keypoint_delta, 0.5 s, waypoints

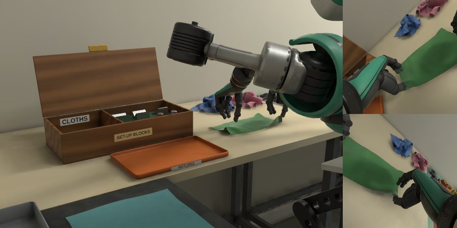R 396 392 1397, 1 100 0, -52 0 85, 35, tips 15 22 124, 23 72 125, 6 72 125, -10 40 66, -21 40 59. L 203 375 1291, 1 100 -1, 48 -1 -87, 35, tips 15 -22 124, 24 -72 125, 6 -72 125, -10 -40 66, -21 -39 60. Base. Camera 434, 0 27 96, 100 1 0

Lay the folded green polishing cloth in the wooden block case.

R511474508501500501501500500t500500500i500500500m500500500r500500500l500500500 L514493515488499475512499527t500510500i500490500m500490500r500500500l500499500 B500500500
